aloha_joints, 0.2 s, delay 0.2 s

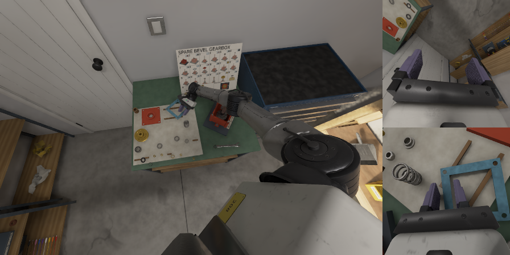R joints 42 33 -58 39 -63 75 -113, 544 -299 857, -6 78 -62, 100 7 -2, 32. L joints -23 135 28 92 130 -87 21, 487 395 1433, 0 0 -100, 0 100 0, 94. Torso joints 583. Base. Head -45 68. Camera 200 -40 1627, 26 -26 -93, -71 -71 0
[-0.403, 2.355, 0.495, 1.600, 2.277, -1.515, 0.365, 1.00, 0.739, 0.574, -1.012, 0.681, -1.097, 1.312, -1.972, 0.34, 0.583, 0.000, 0.000, 0.000, -0.784, 1.187]

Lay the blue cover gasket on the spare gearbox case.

[-0.404, 2.355, 0.495, 1.600, 2.277, -1.515, 0.365, 1.00, 0.738, 0.577, -1.012, 0.687, -1.099, 1.308, -1.970, 0.12, 0.583, 0.000, 0.000, 0.000, -0.784, 1.187]
